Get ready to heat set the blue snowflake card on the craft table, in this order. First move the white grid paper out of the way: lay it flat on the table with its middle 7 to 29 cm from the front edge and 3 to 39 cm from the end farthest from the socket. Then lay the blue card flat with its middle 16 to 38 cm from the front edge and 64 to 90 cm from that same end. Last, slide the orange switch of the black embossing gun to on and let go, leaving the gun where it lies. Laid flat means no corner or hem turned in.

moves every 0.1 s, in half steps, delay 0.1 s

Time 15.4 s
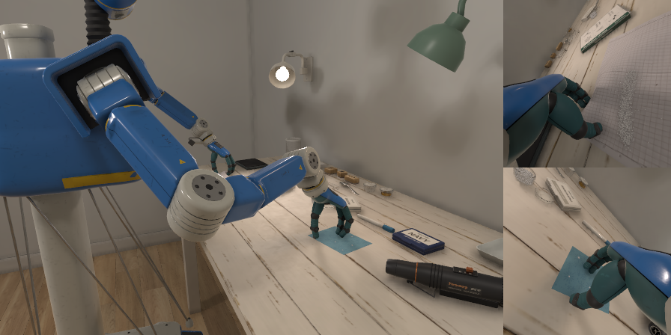C514 R545604467493600497594508534057t515511624i522583625m505583625e474554394 L462605631500600500406500534044t515482624i521423625m504422624e380504624

hold
Rm500502501 Lt500501500i500501500m500501500
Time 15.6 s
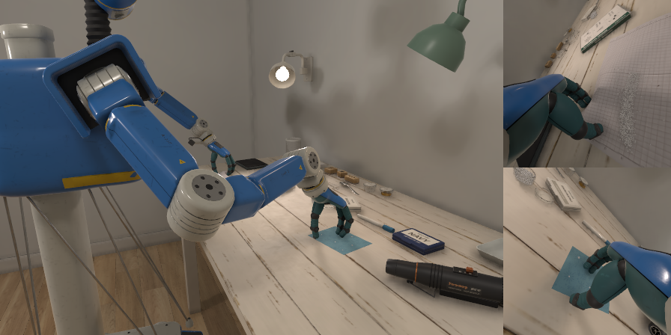C514 R545604467493600497594508534057t515511624i521583625m505583625e474554394 L462605631500600500406500534047t515484624i521423625m504423625e380504625

Ri500501500
hold
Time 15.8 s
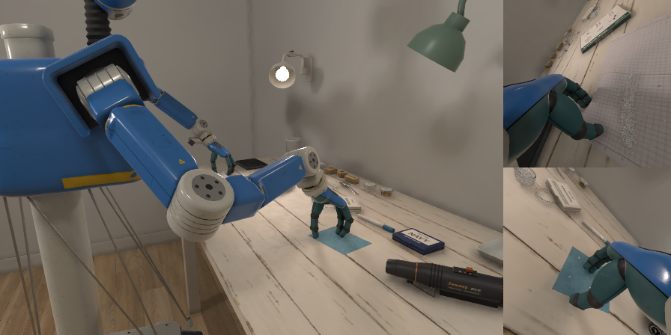C514 R545604467493600497594508535057t515511624i521583626m504583626e474554394 L462605631501600500406500534047t515485624i521423625m504423625e380504625

Rm500502500
hold
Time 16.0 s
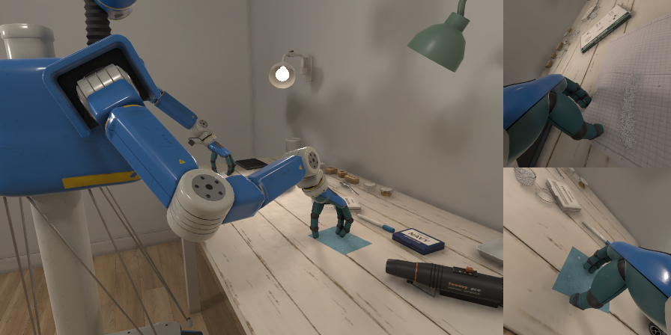C514 R545604467493600497594508535057t515511624i521583626m504583626e474554394 L462605631501600500406500533047t515485624i521424625m504423625e380504625

hold
Ri500501499
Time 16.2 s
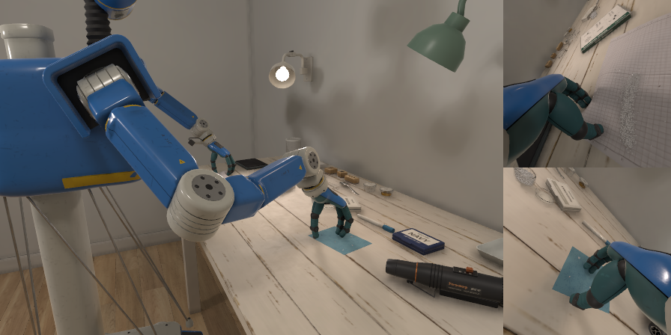C514 R545604467493600497594508535057t515511624i521583626m504583626e474554394 L462605631501600500406500533047t515485624i521424625m504423625e380504625

hold
L497506497
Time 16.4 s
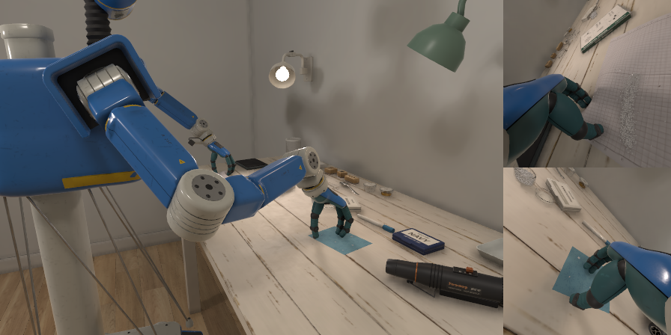C514 R545604467493600497594508535057t515511624i521583626m504583625e474554394 L462605631501600500406500533047t515485624i521424625m504423625e380504625

hold
Ri500500501
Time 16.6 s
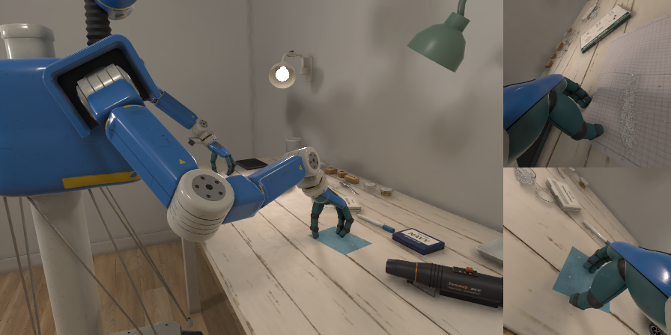C514 R545604467493600497593508535057t515511624i521583625m504583625e474554394 L462605631500600500406500533047t515485624i521424625m504423625e380504625

hold
Rm500501501
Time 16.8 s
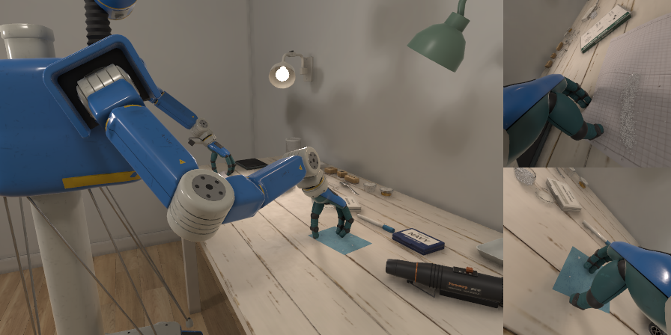C514 R545604467493600497593508535057t515511624i521583625m504583625e474554394 L462605631501600500406500533047t515485624i521424625m504423625e380504625

Ri500499500
hold
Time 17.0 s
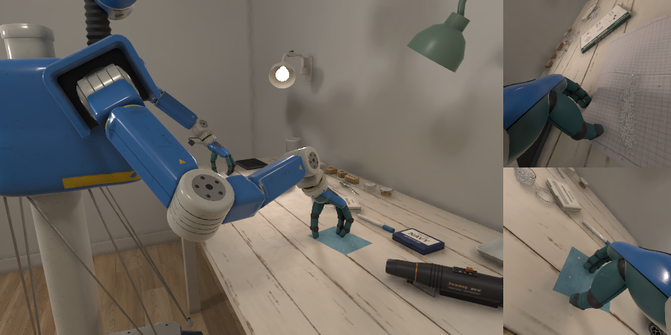C514 R545604467493600497594508535057t515511624i521583626m504583625e474554394 L462605631501600500406500533047t515485624i521423625m504423625e380504624

hold
hold
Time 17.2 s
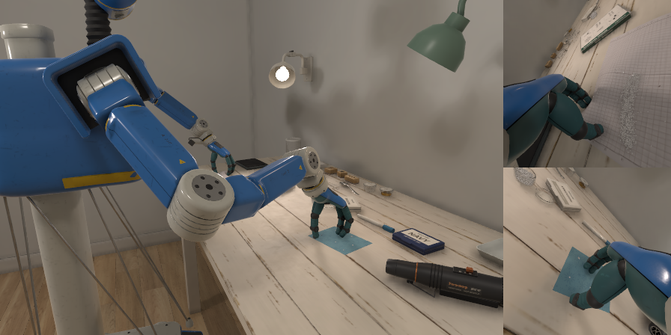C514 R545604467493600497594508535057t515511624i521583626m504583625e474554394 L462605631501600500406500533047t515485624i521424625m504423625e380504624

hold
L497502497
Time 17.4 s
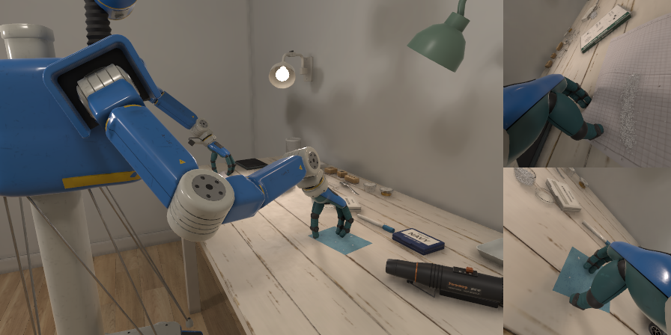C514 R545604467493600497594508535057t515511624i521583626m504583625e474554394 L462605631501600500406500533047t515485624i521424625m504423625e380504624

L497486497
L497464497i500500501
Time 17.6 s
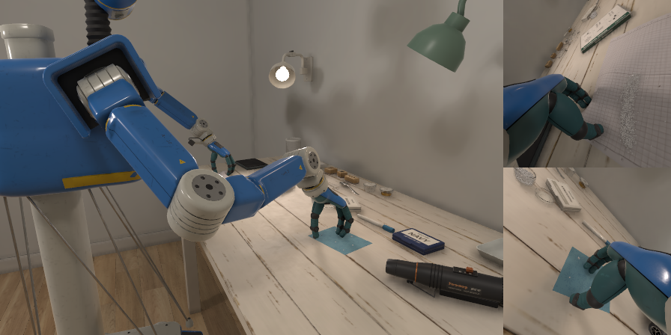C514 R545604467493600497594508535057t515511624i521583625m504583625e474554394 L462605631500600500406500533047t515485624i521423625m504423625e380504624

Rm500502500 L501432499t500506501i500493501m500493501
R494504500 L501408496t500518501i500484501m500480501
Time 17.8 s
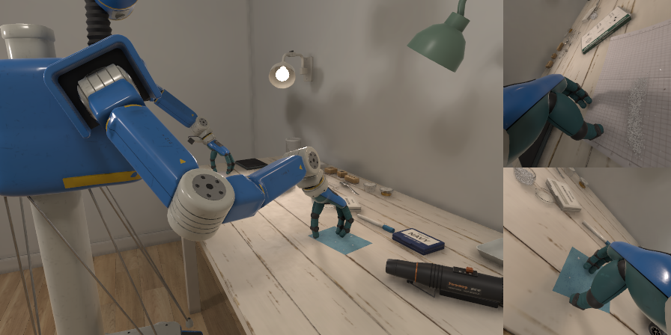C514 R545604467493600497594508534057t515511624i521582625m504583625e474554394 L461602631500600500406500533047t515485624i521424625m504423625e379501624

R488502511 L500396494t500524499i500476499m500474500
R479502524 L497396495t500520498i500478498m500479499
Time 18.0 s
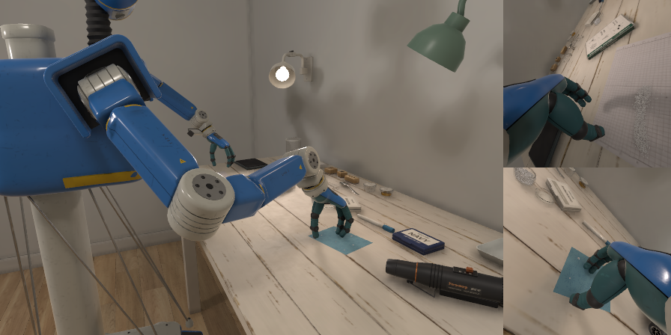C514 R545604467493600497594508534057t515511624i521583625m504583625e474554394 L462592631500600500406500533062t515492625i521416627m504415626e379493623

R465502542 L495396493
R455502556 L494404489
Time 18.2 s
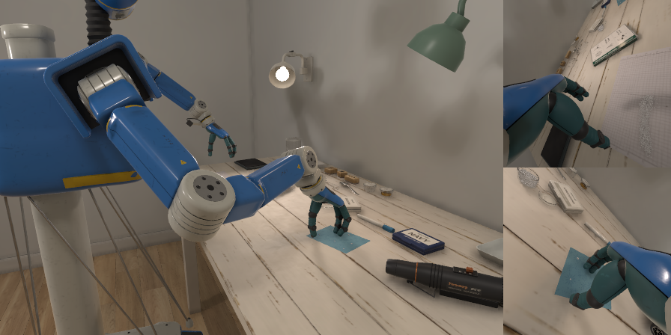C514 R543604470492600497594508534058t515511624i521583625m504584625e474555395 L461581631500600501406500534095t515508624i521399625m504398626e378483620

R446502570i501501499 L492422490
R439500580m500499500 L494442492m500499500
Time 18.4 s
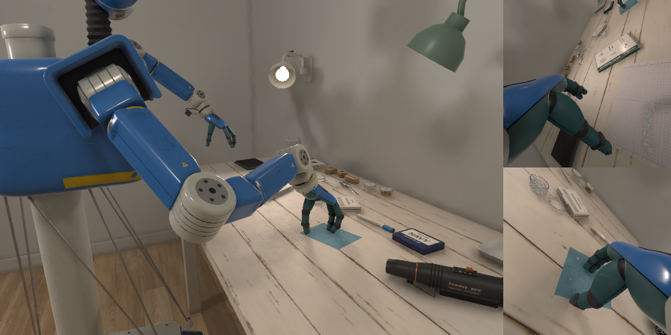C514 R539604475492600497594508534058t515511624i521583625m504584625e474557398 L461571630500600501406500534096t515512623i521395624m504395625e377474616

R435500584i501501500 L497470495
R437500583i500500501
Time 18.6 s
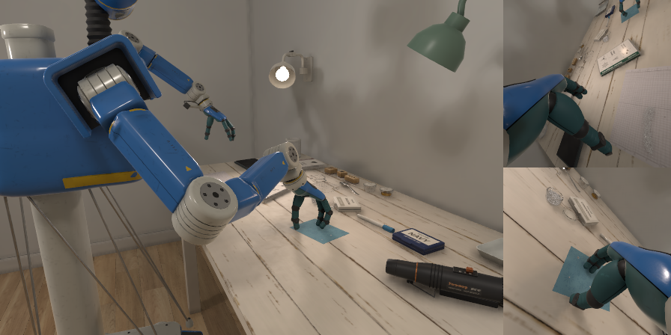C514 R533604484492600497594508534058t515511624i522583625m504584625e474560403 L460564629500600501406500534096t515512623i521394624m504394625e377469613

R443500575
R448500567i499499500 L499500499
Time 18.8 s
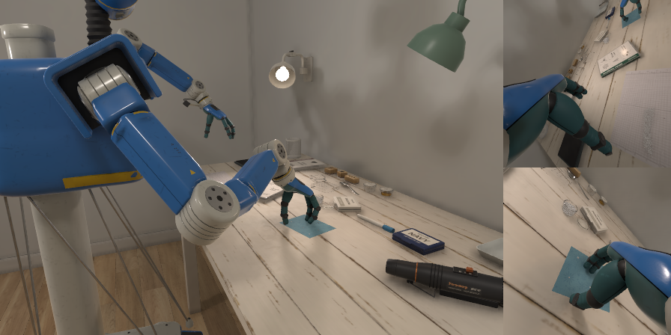C514 R526604493492600497594508534058t515511624i522584625m504583625e475564409 L460563629500600500406500534096t515512623i521394624m504394625e377468613

R460500550 L499500499
R471500536 L499500499
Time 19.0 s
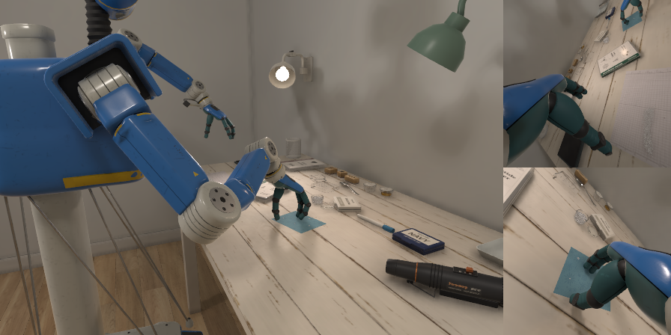C514 R521604500492600497594508534057t515511624i521583625m504583625e475566414 L460563629500600500406500534096t515512623i521394624m504394625e377468613

R484500518
L498498496
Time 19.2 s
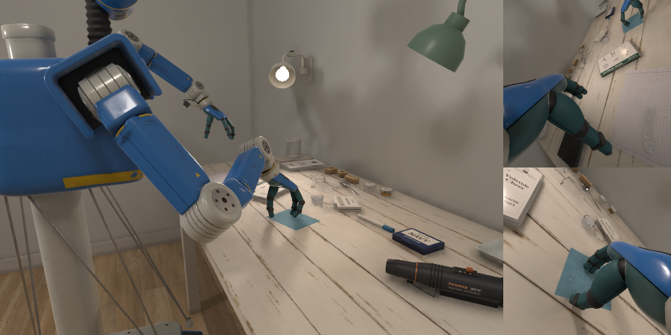C514 R518604505492600497593509534057t515511624i521583625m504583625e475567418 L460564629500600500406500534096t515512623i521394624m504394625e377469613

hold
Rm501500500
